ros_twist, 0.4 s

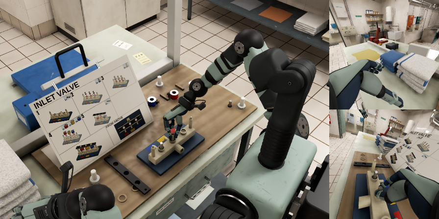R 438 -98 90, -31 43 -85, 75 66 6, 2, tips 13 27 105, 13 47 106, 6 37 54, -8 35 48. L 480 441 275, 63 -31 -71, -44 -90 1, 81, tips 13 10 103, 18 -89 104, 3 -90 105, -11 -90 102. Camera -71 648 1060, 43 -59 -68, -81 -59 0

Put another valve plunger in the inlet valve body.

right_twist: {linear: {x: 0.000, y: 0.000, z: 0.000}, angular: {x: 0.00, y: 0.00, z: 0.00}}
right_gripper: {position: 0.004}
right_thumb: {thumb_x: -0.002, thumb_y: -0.024, thumb_z: 0.006}
right_index: {index_x: -0.003, index_y: 0.026, index_z: 0.007}
right_middle: {middle_x: 0.000, middle_y: 0.000, middle_z: 0.000}
right_ring: {ring_x: 0.000, ring_y: -0.002, ring_z: 0.000}
left_twist: {linear: {x: 0.000, y: 0.000, z: 0.000}, angular: {x: 0.00, y: 0.00, z: 0.00}}
left_gripper: {position: 0.081}
left_thumb: {thumb_x: 0.000, thumb_y: 0.000, thumb_z: 0.000}
left_index: {index_x: 0.000, index_y: 0.000, index_z: 0.000}
left_middle: {middle_x: 0.000, middle_y: 0.000, middle_z: 0.000}
left_ring: {ring_x: 0.000, ring_y: 0.000, ring_z: 0.000}
